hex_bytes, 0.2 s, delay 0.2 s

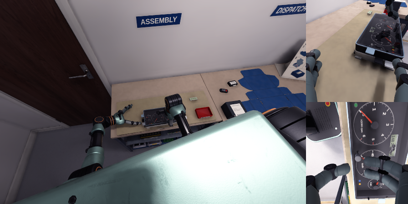R 103 740 294, 1 100 0, -16 0 99, 22, tips 0 -20 130, 12 19 131, -12 19 131. L -129 754 334, 79 42 44, 49 0 -87, 126, tips 0 75 145, 12 -74 147, -12 -74 147. Base. Head -20 60. Camera 828, 0 87 50, 100 0 0

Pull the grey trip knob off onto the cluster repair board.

7FA7FF8407FF81C800D35800800800800800800800800800800800800800800800000800800800800800800800800800800800800800800
